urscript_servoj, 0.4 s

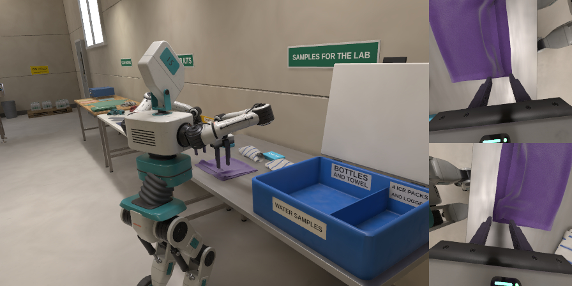R joints 115 52 -112 138 -84 73 12, 319 -170 87, 6 7 -100, 94 -34 4, 50. L joints 113 27 -114 105 -75 72 -38, 436 95 87, 4 -1 -100, -94 34 -4, 50. Torso joints 301. Base. Camera -962 -1156 687, 75 60 -28, 61 -79 -7
servoj([2.0125, 0.9155, -1.9605, 2.4001, -1.4678, 1.2776, 0.2093]) # right
rq_move(155) # right
servoj([1.9692, 0.4708, -1.9869, 1.8338, -1.3062, 1.2489, -0.6685]) # left
rq_move(156) # left
set_torso([0.301])
set_base([0.000, 0.000, 0.0000])

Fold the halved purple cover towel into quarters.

servoj([2.0097, 0.9147, -1.9609, 2.3875, -1.4648, 1.2801, 0.2187]) # right
servoj([1.9679, 0.4676, -1.9856, 1.8335, -1.3068, 1.2495, -0.6742]) # left
set_base([0.000, 0.000, -0.0002])
